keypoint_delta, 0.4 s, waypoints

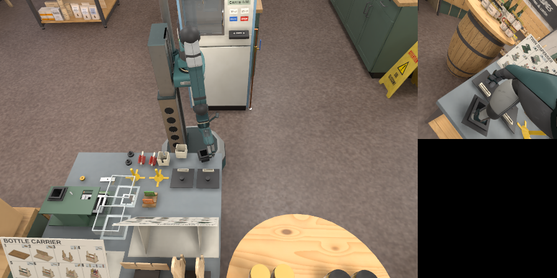R -53 1203 942, 1 100 -2, 19 -2 -98, 74, tips 16 2 124, 24 91 126, 6 91 125. Base. Camera 2067, -4 76 64, 100 5 0

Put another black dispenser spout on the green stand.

R501500500499501504500501495t500500500i500500500m500500500 B436498537
